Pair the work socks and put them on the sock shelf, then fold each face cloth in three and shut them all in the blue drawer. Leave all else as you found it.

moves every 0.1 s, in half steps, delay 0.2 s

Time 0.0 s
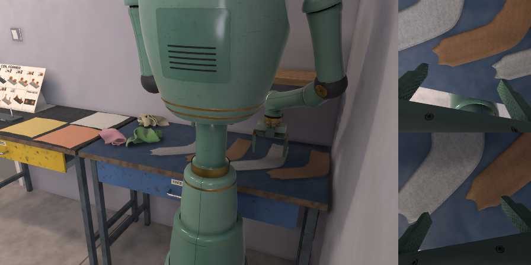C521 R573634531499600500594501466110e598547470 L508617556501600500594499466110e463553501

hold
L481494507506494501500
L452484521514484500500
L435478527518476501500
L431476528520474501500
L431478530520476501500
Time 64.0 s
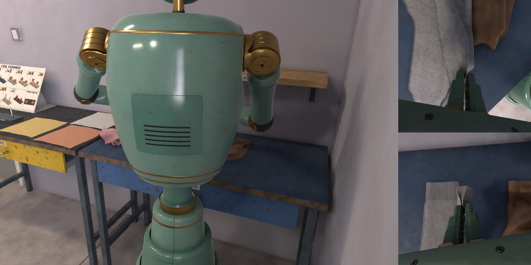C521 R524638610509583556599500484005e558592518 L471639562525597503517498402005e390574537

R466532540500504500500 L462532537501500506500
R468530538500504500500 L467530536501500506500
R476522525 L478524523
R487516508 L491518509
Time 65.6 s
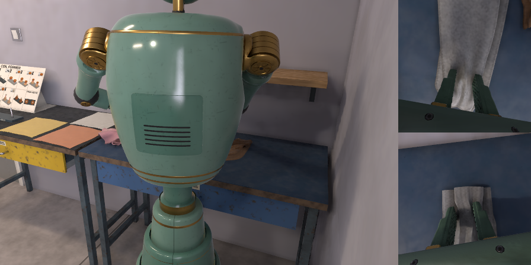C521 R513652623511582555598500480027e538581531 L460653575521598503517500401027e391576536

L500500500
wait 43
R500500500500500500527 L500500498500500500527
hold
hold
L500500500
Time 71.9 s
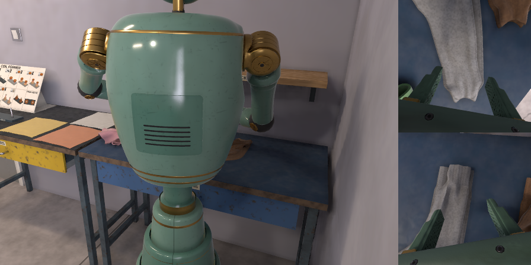C521 R519638604498585553600500503069e561593515 L464640575515599499489500401068e394570542

R524486449496478501500 L514486502501526506500
R524492449496478499500 L523492505501526504500
R522502447494476499500 L533500509501528504500
R522506449494474499500 L539504508503530505500
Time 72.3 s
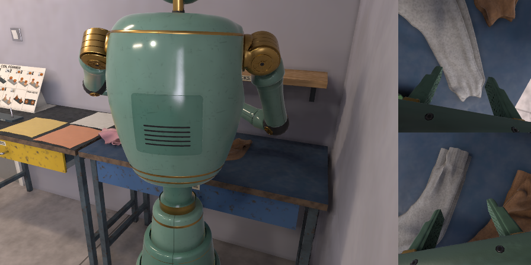C521 R524635593490586549598501520069e573593508 L467637575510599497470500405068e398568546

R522508449494474497500 L543502510503528505500
R522506447494474497500 L541500512503528505500
R522504445494474499500 L541500512503528505500
R522502447496474499500 L539502512505528505500
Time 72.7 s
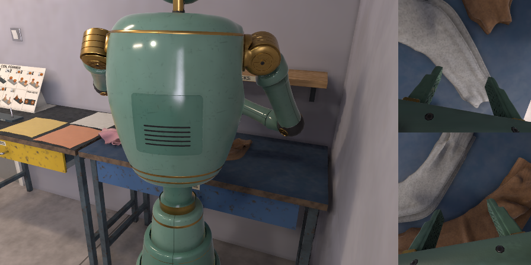C521 R529636582482588544593500538069e584590502 L476637577506600496450500414068e408568549

R522506447496474497500 L539502510505528505500
R524504447496474497500 L539502510503528505500
R523502451494476499500 L537500509504526503500
R514502470496486499500 L521498505502516500500
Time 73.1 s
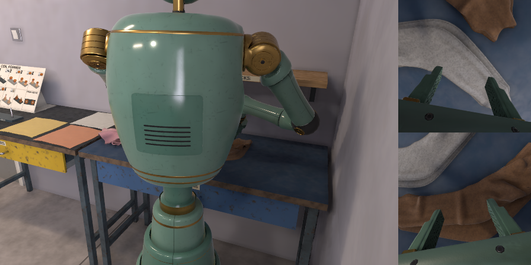C521 R533637570476590537583500555069e594586495 L485637580501600498432499427068e419568551

L506498501502506500500
hold
hold
R494532529 L519534509
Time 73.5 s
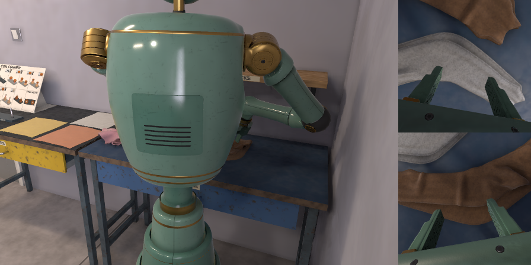C521 R537637563472591532577501564069e600582491 L490638582499600499423499436068e425568552

R486560553 L534564515
R488554541 L525558512
R493534519 L511536506
R495524507 L506528499
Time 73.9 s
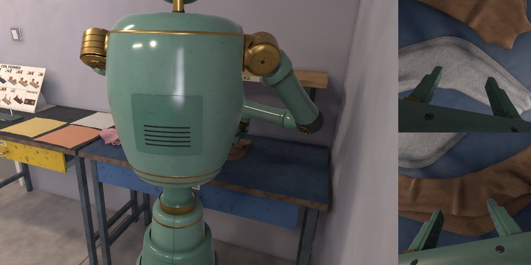C521 R535644569472591531577501564069e595585495 L494645583499600499423499436068e432570550

R495524503 L506524499
R497516504 L502516502
R500504502
L500500498
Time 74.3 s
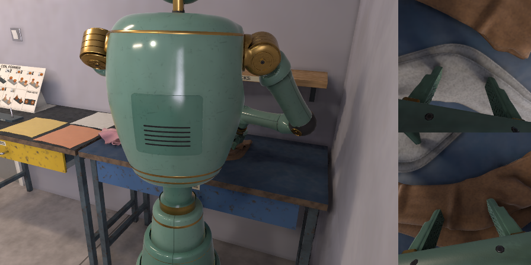C521 R534651572472591531577501564069e591588497 L496652584499600500423499436068e437573547

L500498498
hold
hold
R500500500 L500500500
